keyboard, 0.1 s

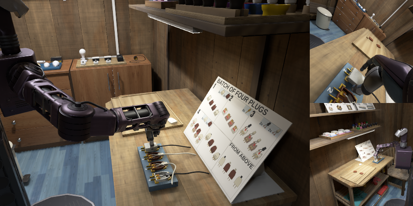R -29 527 758, 1 100 -1, -23 2 97, 27, tips 12 12 105, 13 67 106, 6 37 62, -9 34 55, -18 33 50. Base. Camera 587, -1 42 91, 100 2 0

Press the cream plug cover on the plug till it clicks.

> f4 w1
